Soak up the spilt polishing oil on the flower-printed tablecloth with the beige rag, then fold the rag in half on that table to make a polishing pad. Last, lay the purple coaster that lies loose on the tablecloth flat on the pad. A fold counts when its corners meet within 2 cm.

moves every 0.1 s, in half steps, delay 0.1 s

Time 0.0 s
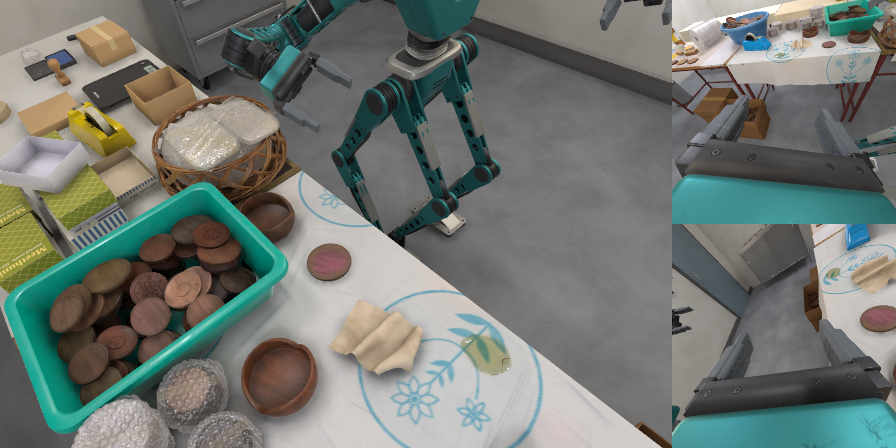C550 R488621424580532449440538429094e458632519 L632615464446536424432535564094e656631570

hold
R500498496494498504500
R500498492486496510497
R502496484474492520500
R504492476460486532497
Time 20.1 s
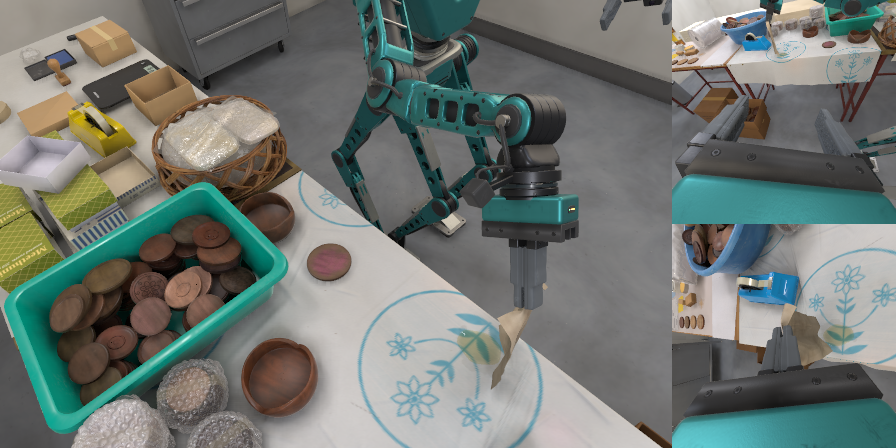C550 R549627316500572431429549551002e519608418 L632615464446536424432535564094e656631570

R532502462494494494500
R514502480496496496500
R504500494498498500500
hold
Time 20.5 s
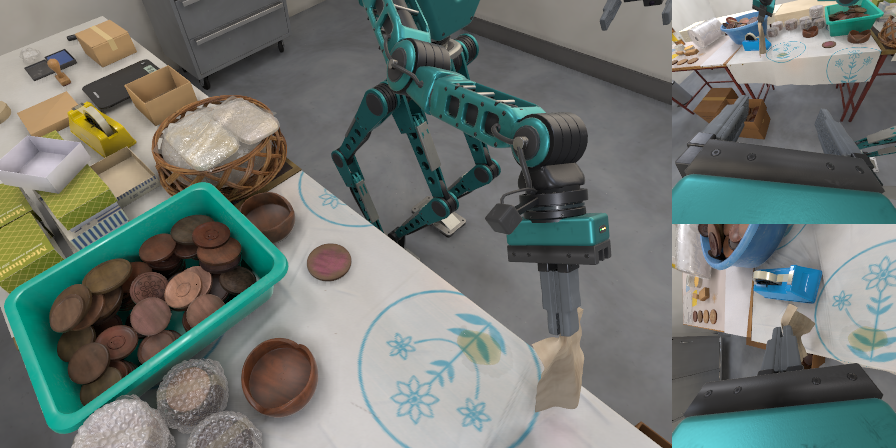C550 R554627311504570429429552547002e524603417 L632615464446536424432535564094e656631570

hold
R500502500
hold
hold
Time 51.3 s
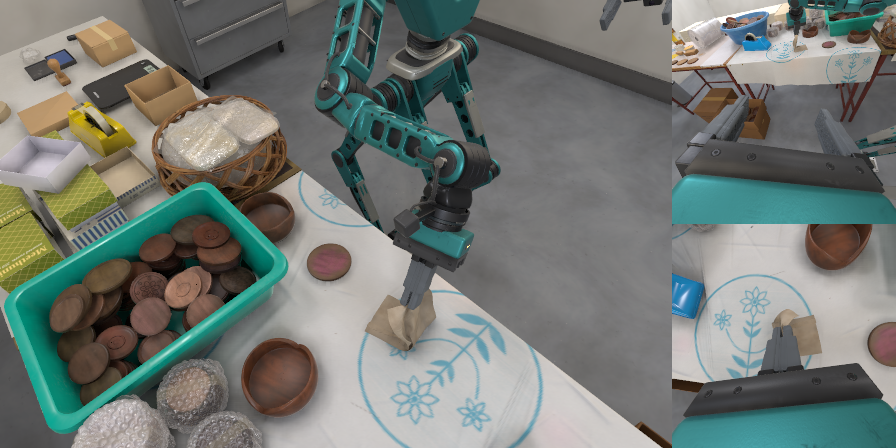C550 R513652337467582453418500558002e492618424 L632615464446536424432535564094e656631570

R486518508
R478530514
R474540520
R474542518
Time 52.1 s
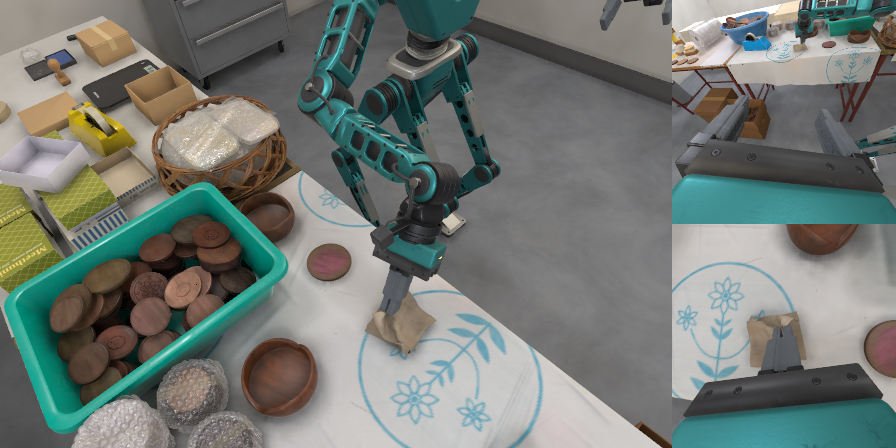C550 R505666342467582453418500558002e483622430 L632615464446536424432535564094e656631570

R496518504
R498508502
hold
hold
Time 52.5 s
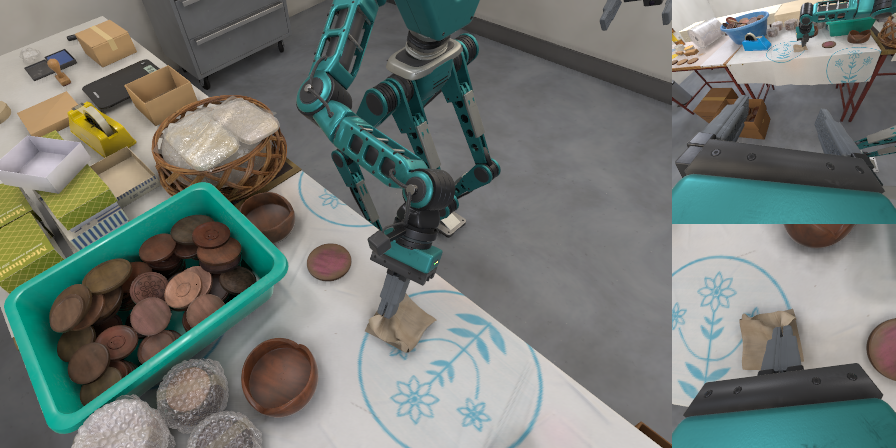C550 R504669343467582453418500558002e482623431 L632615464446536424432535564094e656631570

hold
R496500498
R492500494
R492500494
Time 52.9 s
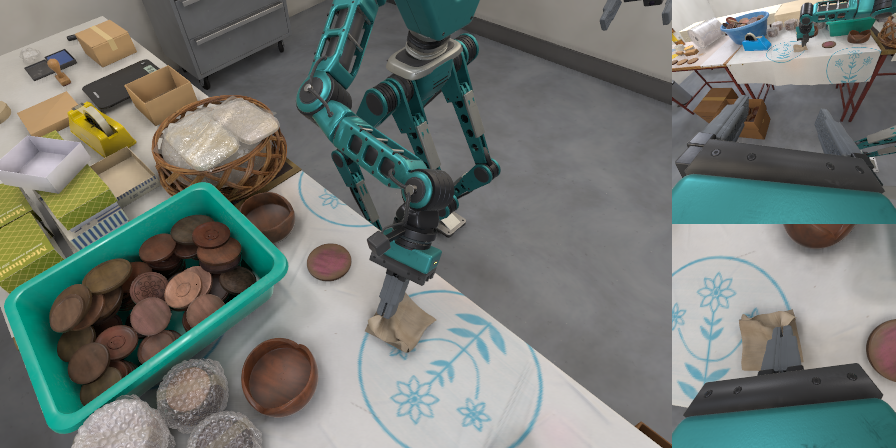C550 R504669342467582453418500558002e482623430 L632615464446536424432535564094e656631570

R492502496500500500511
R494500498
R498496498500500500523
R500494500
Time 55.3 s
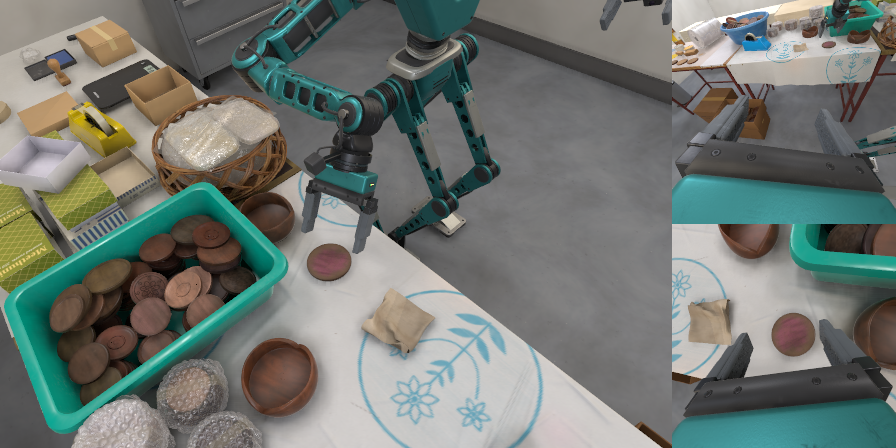C550 R482656375471582451414500550094e449616457 L632615464446536424432535564094e656631570

R496500504
hold
hold
R498512496
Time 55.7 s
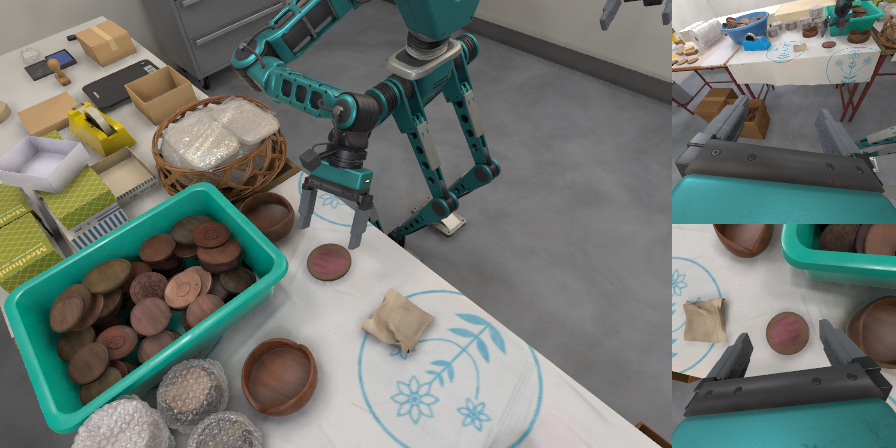C550 R481656375471582451414500551094e449616458 L632615464446536424432535564094e656631570

R494526492
R490540486
R490550484
R492546488
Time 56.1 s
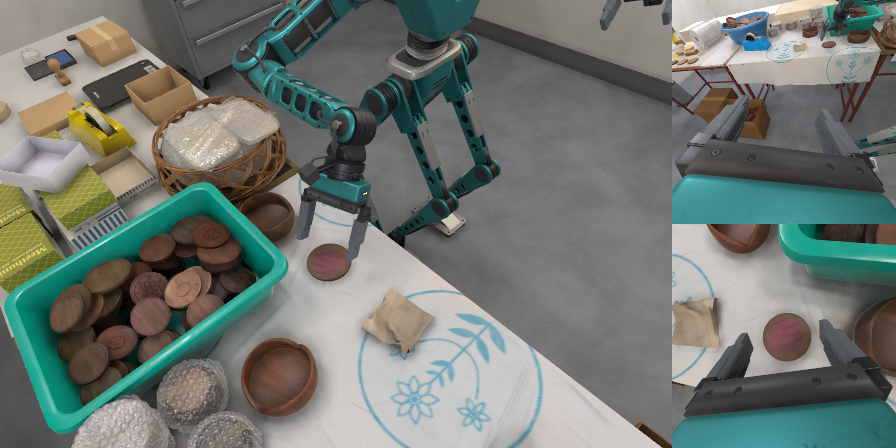C550 R479664372471582451414500551094e450617458 L632615464446536424432535564094e656631570

R496538494
R498526498
R498516498
R500508500
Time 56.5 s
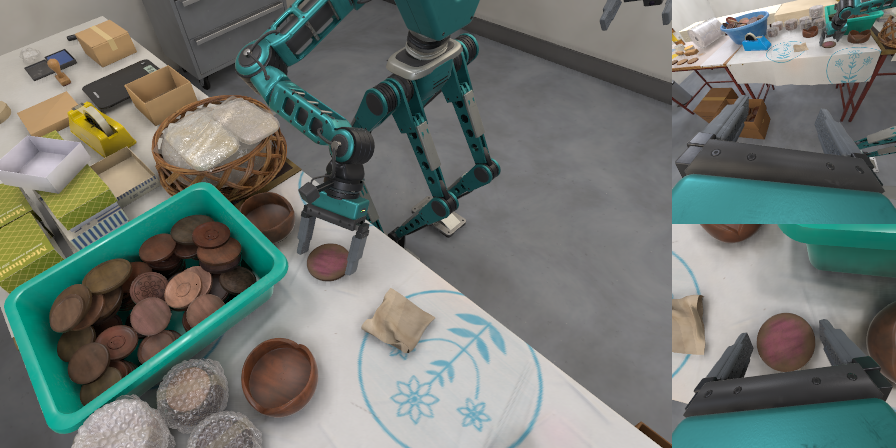C550 R478670371471582451414500551094e451618457 L632615464446536424432535564094e656631570

hold
hold
R500500500500500500479
hold
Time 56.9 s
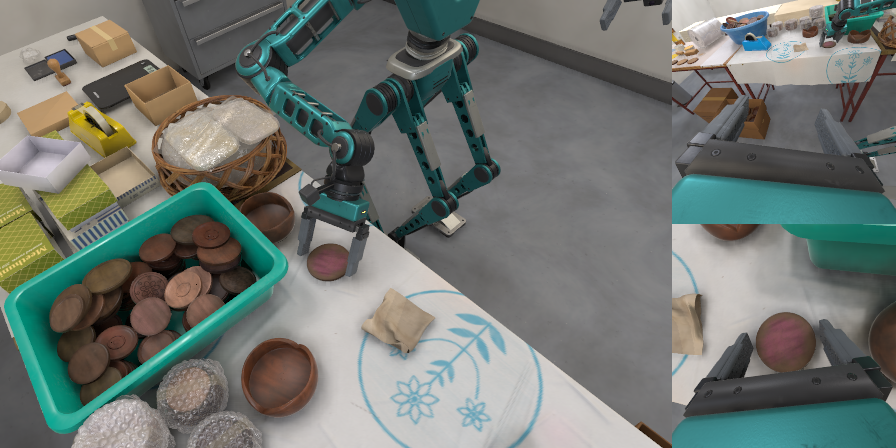C550 R478671371471582451414500551094e451618457 L632615464446536424432535564094e656631570

hold
hold
hold
hold
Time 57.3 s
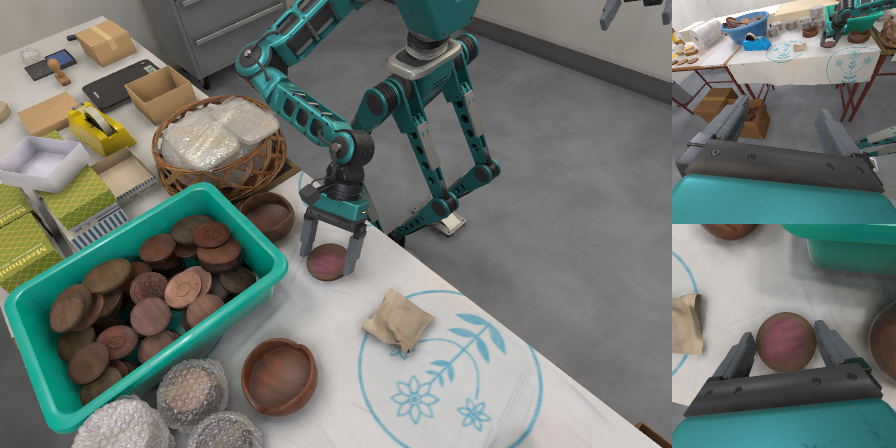C550 R478671371471582451414500551083e451618457 L632615464446536424432535564094e656631570

R500498500
R500490500
R500480500
R500468500
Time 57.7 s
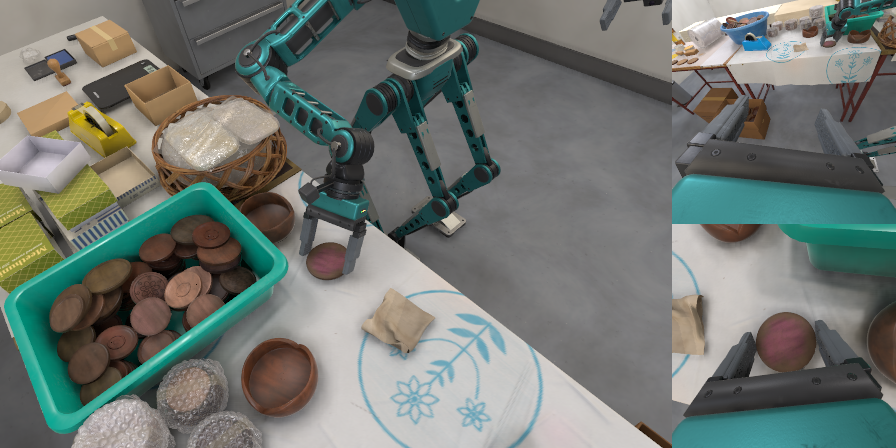C550 R478669371471582451414500551083e450618457 L632615464446536424432535564094e656631570

R500460500
R500464500
R500476500
R500488500
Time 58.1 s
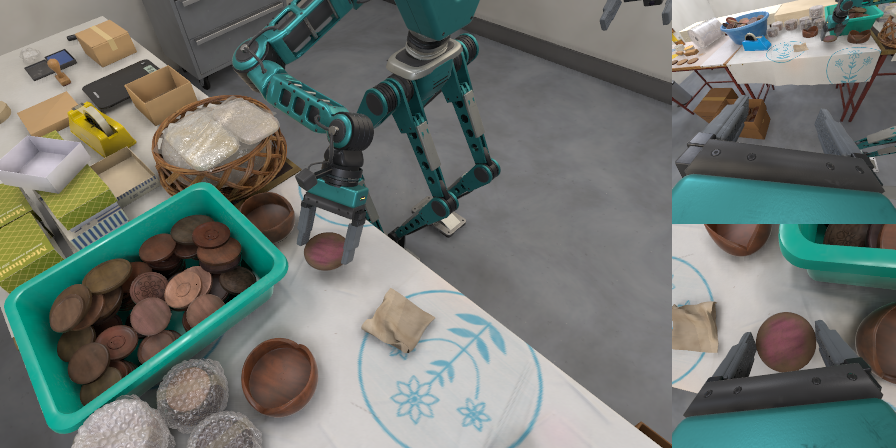C550 R478661371471582451414500551083e449616457 L632615464446536424432535564094e656631570

hold
hold
hold
R512500488
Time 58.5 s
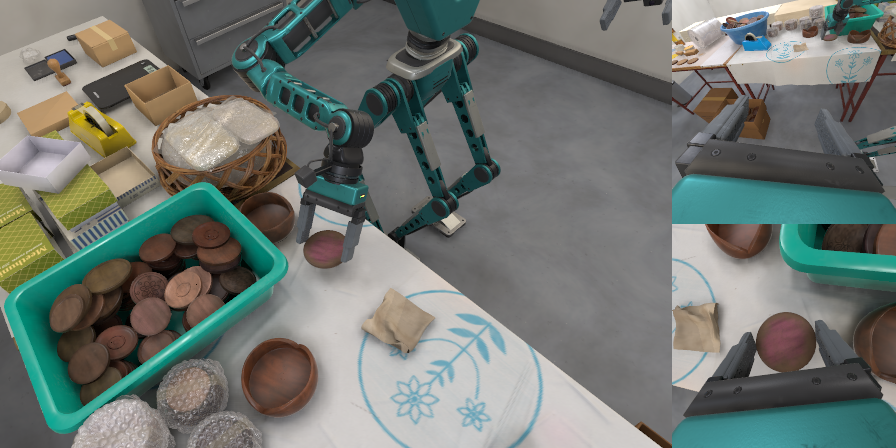C550 R478661372471582451414500551083e449616457 L632615464446536424432535564094e656631570

R526498474
R540498458
R550496448e534474434
R550494446e542488440
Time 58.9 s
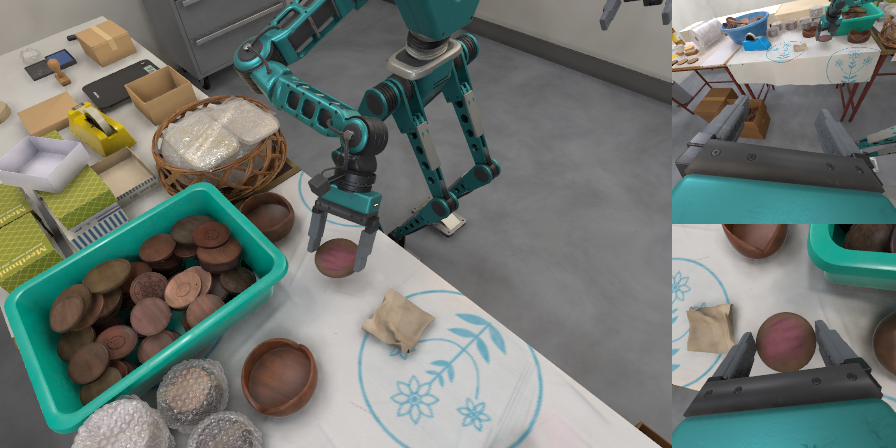C550 R487661363471582451414500551083e455611446 L632615464446536424432535564094e656631570

R546494448e550518454
R548496448e562548466
R556496442e580554461
R564496434
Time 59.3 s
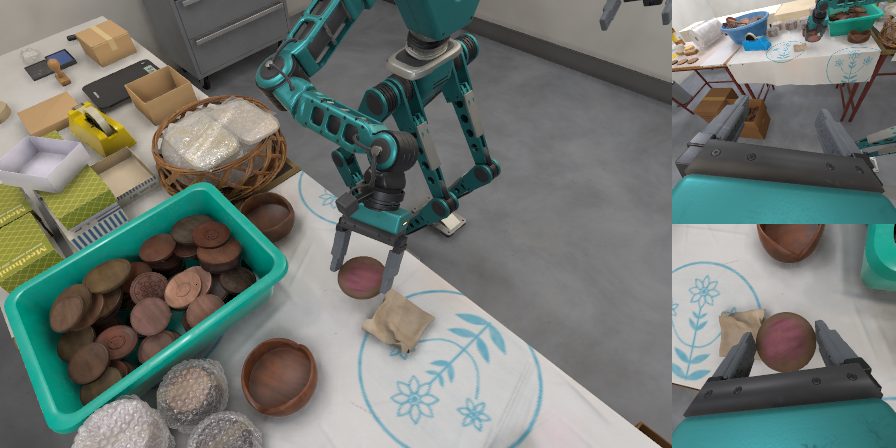C550 R497660351471582451414500551083e469619436 L632615464446536424432535564094e656631570

R564498434
R556504442
R538520462
R518536482
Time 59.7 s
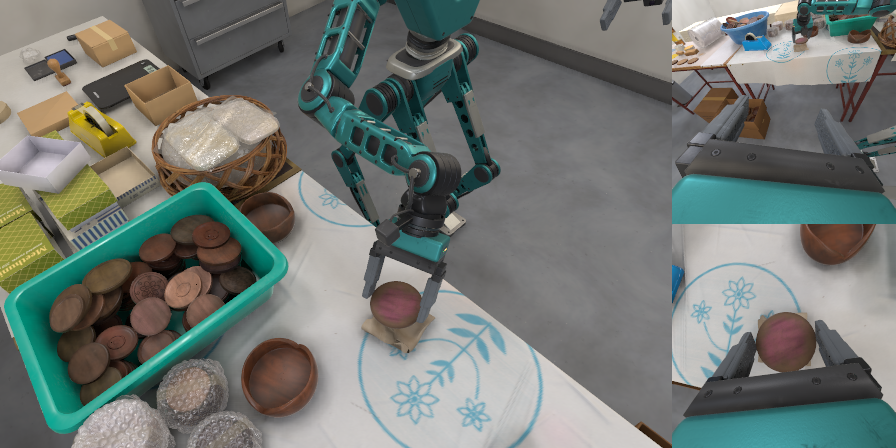C550 R509661339471582451414500551083e486622428 L633616464446536424432535564094e656631570

R506540494
R500534498
R500522500
R500514502
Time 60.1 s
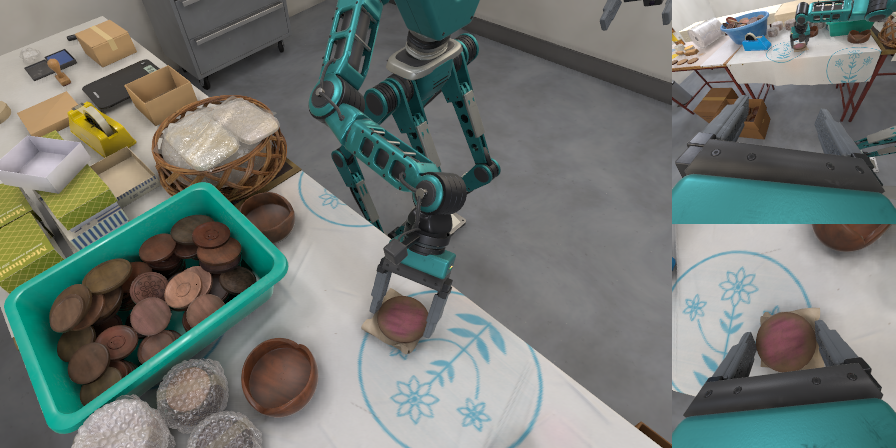C550 R510669338471582451414500551083e488624429 L632616464446536424432535564094e656631570

hold
hold
hold
hold
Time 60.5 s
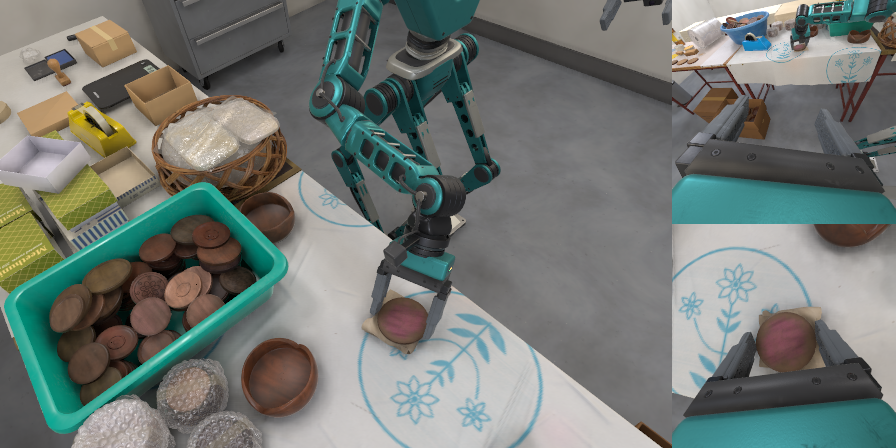C550 R510669338471582451414500551083e488624429 L632615464446536424432535564094e656631570

R500500500500500500511
hold
hold
hold
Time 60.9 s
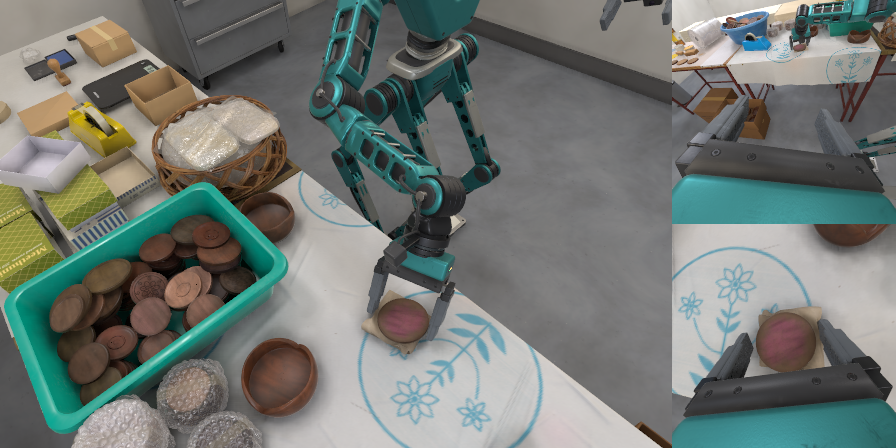C550 R510669338471582451414500551094e488624429 L632615464446536424432535564094e656631570

hold
R500492500
R502480502
R506460508
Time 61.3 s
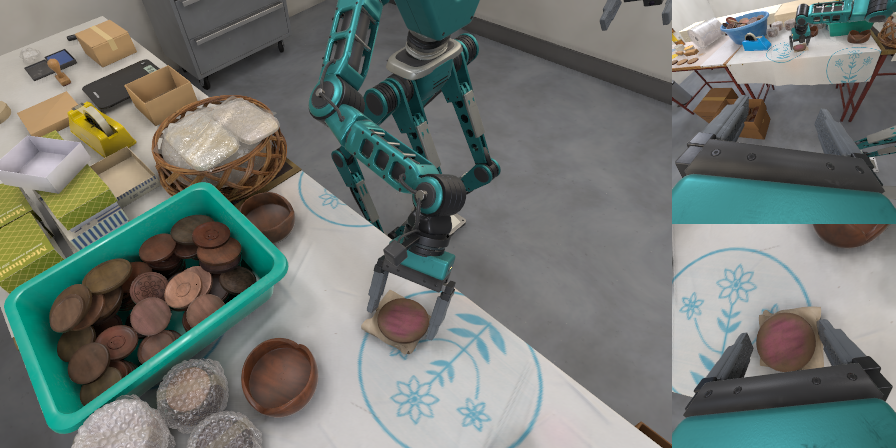C550 R510667339471582451414500551094e488624429 L632615464446536424432535564094e656631570

R508442516
R516430528
R522424538
R526424546
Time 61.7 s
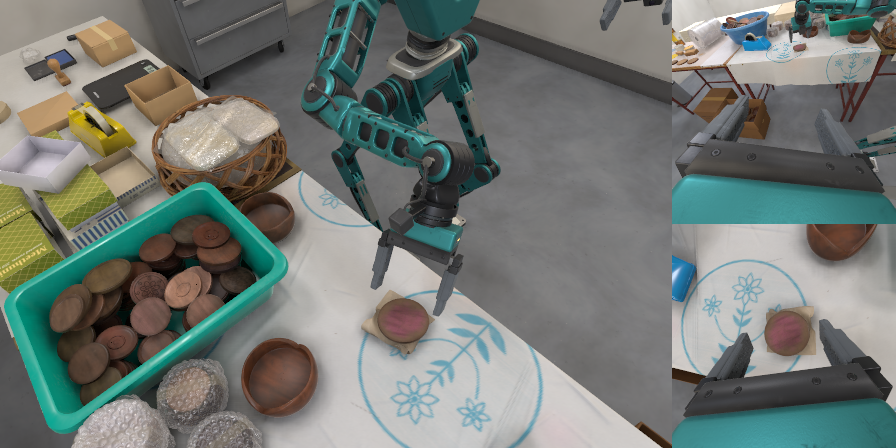C550 R514652345471582450414500551094e484621428 L632615464446536424432535564094e656631570

R526426546
R522440538
R516458526
R508480514
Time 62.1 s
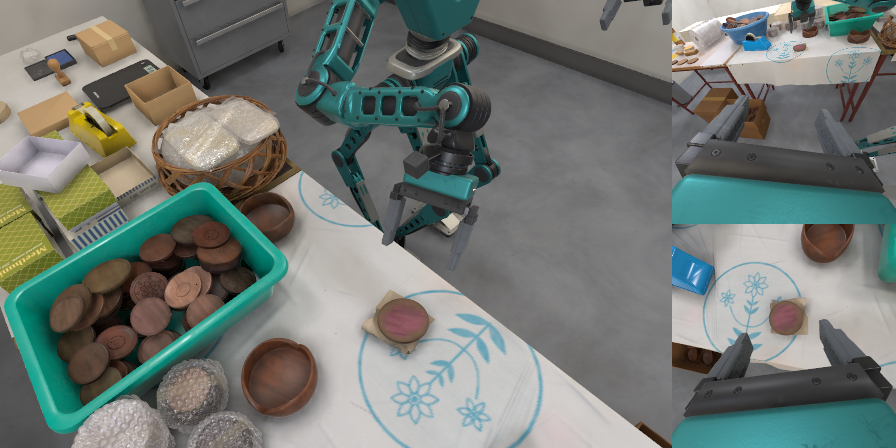C550 R518639353471582450414500551094e483618427 L632615464446536424432535564094e656631570

R502494504
hold
hold
R502500500
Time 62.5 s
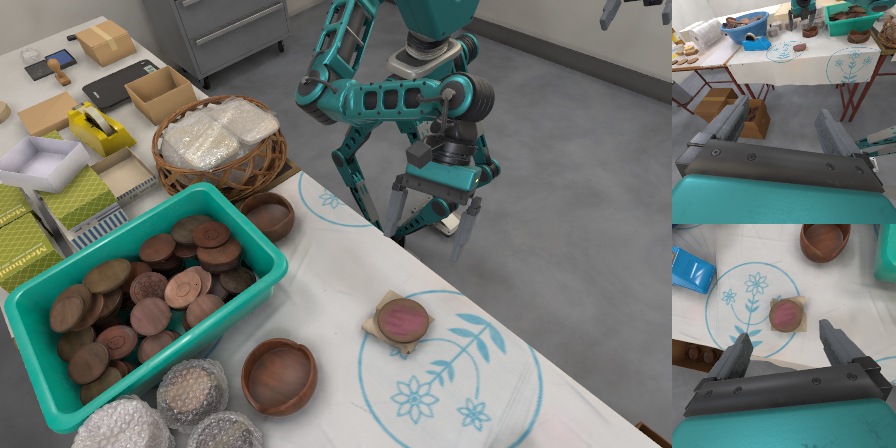C550 R518638353471582451414500551094e483618427 L632615464446536424432535564094e656631570

hold
hold
hold
hold
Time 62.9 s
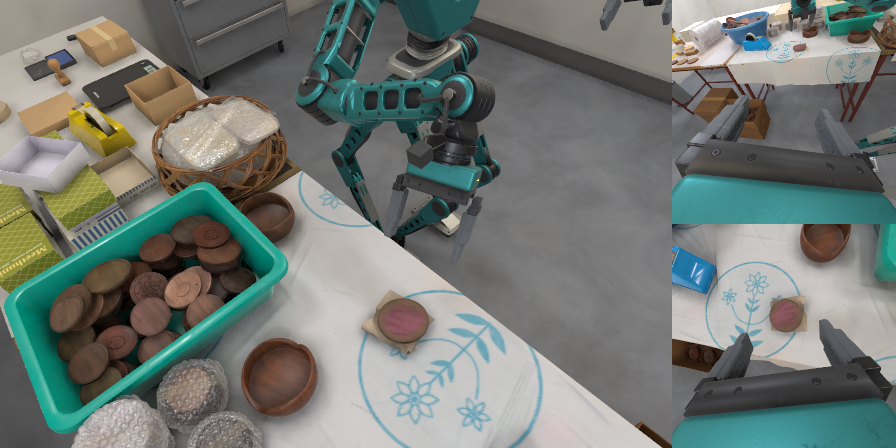C550 R519638353471582451414500551094e483618427 L632615464446536424432535564094e656631570

hold
hold
hold
hold
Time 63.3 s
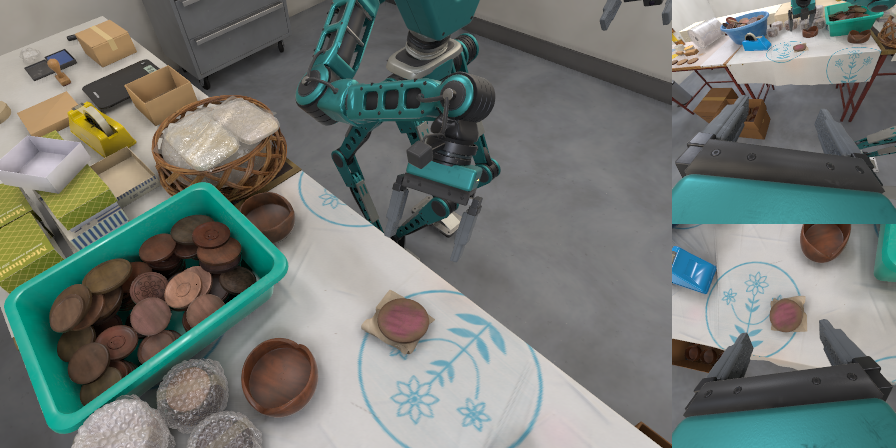C550 R519638353471582451414500551094e483618427 L632615464446536424432535564094e656631570

hold
hold
hold
hold
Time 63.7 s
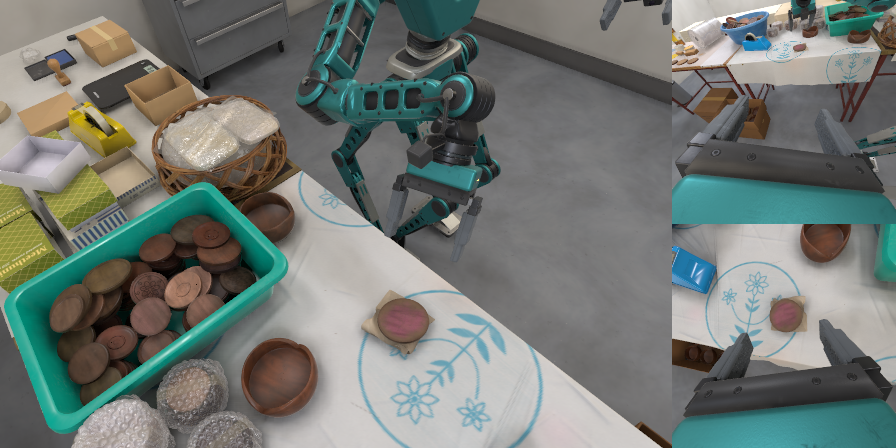C550 R519638353471582451414500551094e483618427 L632615464446536424432535564094e656631570

done
